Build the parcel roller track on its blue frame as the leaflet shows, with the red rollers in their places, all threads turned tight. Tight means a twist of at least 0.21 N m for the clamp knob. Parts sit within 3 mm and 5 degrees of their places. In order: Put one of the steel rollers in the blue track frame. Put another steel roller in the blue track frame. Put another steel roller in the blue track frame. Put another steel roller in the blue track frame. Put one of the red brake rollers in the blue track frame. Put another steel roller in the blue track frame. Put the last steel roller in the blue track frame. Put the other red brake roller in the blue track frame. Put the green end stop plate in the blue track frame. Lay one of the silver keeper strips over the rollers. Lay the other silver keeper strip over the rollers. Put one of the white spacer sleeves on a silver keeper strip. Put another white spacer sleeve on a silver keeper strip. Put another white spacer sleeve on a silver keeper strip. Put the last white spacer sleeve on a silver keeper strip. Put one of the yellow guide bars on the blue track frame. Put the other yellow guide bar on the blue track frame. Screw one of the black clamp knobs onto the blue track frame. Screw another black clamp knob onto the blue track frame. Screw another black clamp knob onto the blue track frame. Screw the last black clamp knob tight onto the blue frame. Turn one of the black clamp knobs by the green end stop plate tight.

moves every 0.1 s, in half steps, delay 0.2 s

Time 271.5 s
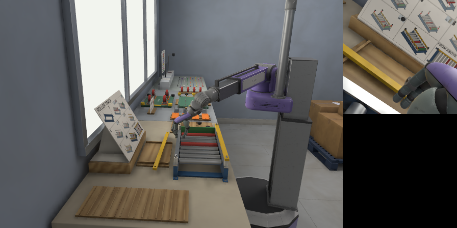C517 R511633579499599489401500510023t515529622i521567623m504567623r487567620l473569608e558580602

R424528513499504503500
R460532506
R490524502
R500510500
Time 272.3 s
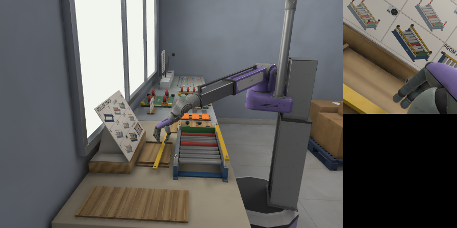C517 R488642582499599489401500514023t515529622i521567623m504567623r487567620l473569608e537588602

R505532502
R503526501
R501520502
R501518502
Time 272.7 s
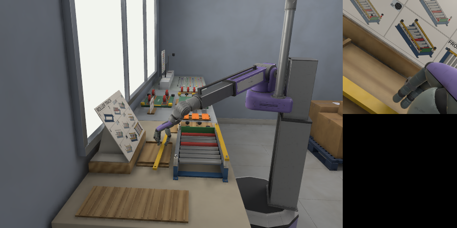C517 R489647582499599490401500513023t515529622i521567623m504567623r487567620l473569608e538592602

R501516502
R501514502t500502500m500499500r500497500l500499500
R501506502499496503500t500501500m500501500l500497500
R501500502499492503500t500506499i500498500m500499500r500495500l500495500
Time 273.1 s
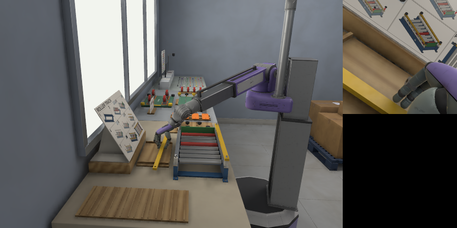C517 R489651582499599490401500513023t515529622i521567623m504567623r487567620l473569608e538595602

R503498501501488502500t501513496i500494499m500496499l500495500
R503498501500490500500t502521492i500490498m500494498
R503498501500494500500t502521491i499489497m500494498r500495498
Ri499487497m500494498r501494498l500499500
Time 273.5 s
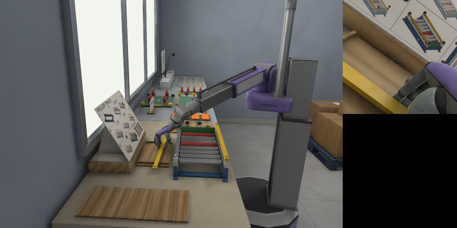C517 R489652582498599490400499508018t515533621i521565623m504566623r487563620l473565608e538597603

Rl500499500
Rr501496499
hold
hold
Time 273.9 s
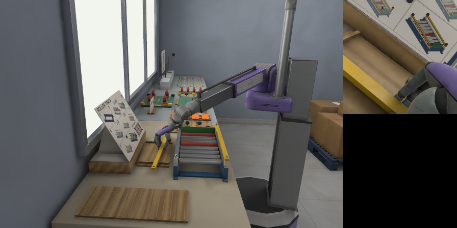C517 R489652582499599490400499505015t516535621i520565623m504564622r488562620l473563608e538597604

R501476502
R504450500
R516416496501498502500
R533396490501496502500
R557394481503494501500
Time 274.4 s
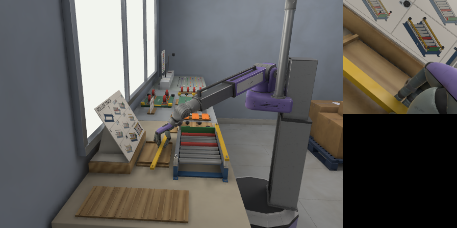C517 R489648582499599490400499505015t516535621i520565623m504564622r488562620l473563608e538593604

R576404476503494503500
R584422473503494503500t500518492i500486496r500496499
R580440474503494503500
R557474481503494501500
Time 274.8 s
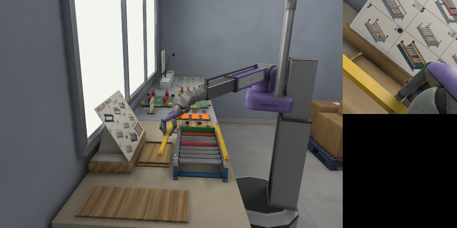C517 R499628578497600491400497502015t516535621i520565623m504564622r488562620l473563608e548576602

R531502491
R510512498
hold
hold
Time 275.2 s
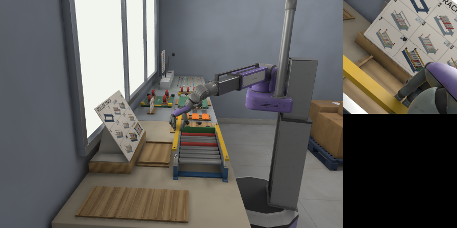C517 R511622574496600493400496498015t516534621i521565623m504564622r487561620l473563608e559571599

Rt499519492
hold
R501502502
R503508501500498500500
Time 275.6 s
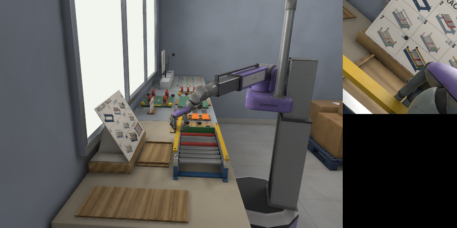C517 R511623574496600493400496498015t516534621i521565623m504564622r487562620l473563608e560572599

R503512501
R501512502498498501500
R501510504498498501500
R501510504
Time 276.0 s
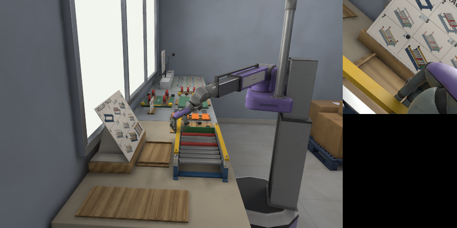C517 R511625574496600493400496497015t516534621i521565623m504564622r487562620l473563608e560573599

R501508502
R500508500
R501506502
hold
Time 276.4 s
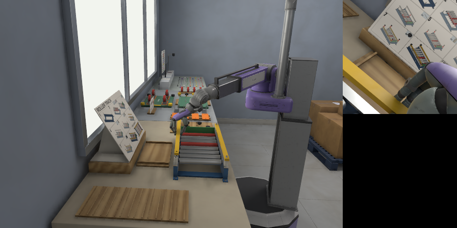C517 R511627574496600492400496496015t516534621i521565623m504564622r487562620l473563608e560575600

hold
hold
R500498504t499518493r501495498
R500500504
R500500504500502500500
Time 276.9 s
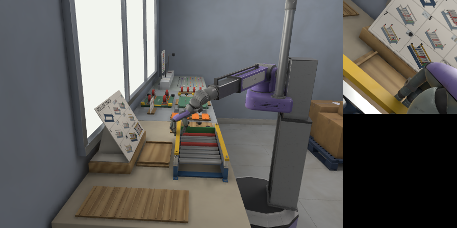C517 R511628574496600492400496496015t516534621i521564623m504564622r487562620l473563608e560576600

R498498501t499519492i500488497r500496499
hold
R499498496
R501498497
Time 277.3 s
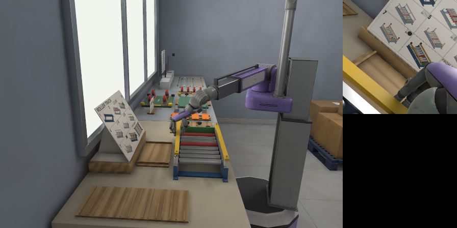C517 R511628575496600492400496497015t515534621i521564623m504563622r487562620l473563608e559577600

R503498497
R504498500501498502500
R505498502
R505498507
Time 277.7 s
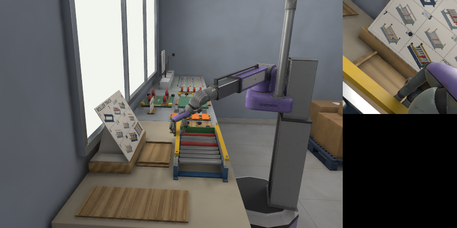C517 R511628574496600492400496497015t515534621i521564623m504563622r487562620l473563608e559577599

R503498507
R500498506
R498498505
R498498501
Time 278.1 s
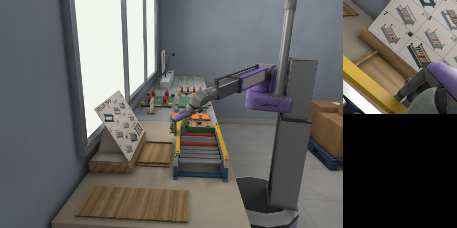C517 R511628575495600492400495497015t515534621i521564623m504563622r487562620l473563608e560577600

hold
hold
hold
R500492500
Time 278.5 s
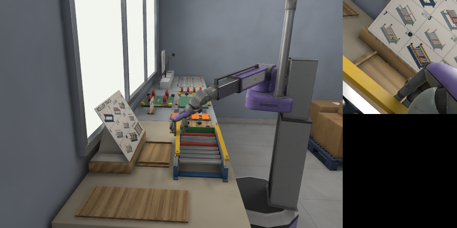C517 R511628575495600492400495497015t515534621i521564623m504563622r487562620l473563608e560577600

R500488500
R503484501
R503484501
hold
hold
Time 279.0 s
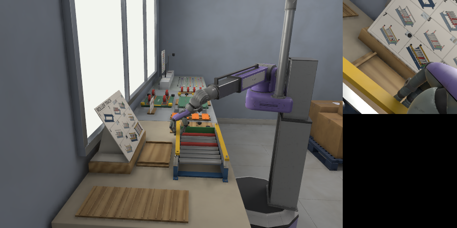C517 R511627574495600493400495496015t515534621i521564623m504563622r487562620l473563608e560575600

hold
R501496502499504498500
R501496502500506496500
R500496500500506496500
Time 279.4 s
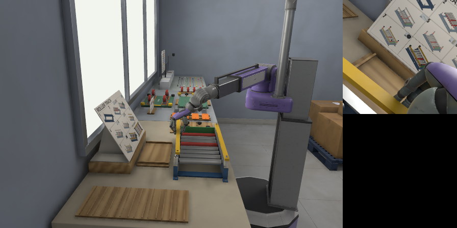C517 R511626574495600493400495496015t515534621i521564623m504563622r487562620l473563608e560575600

R500496500500504496500
R501500502
R501506502
R501510502
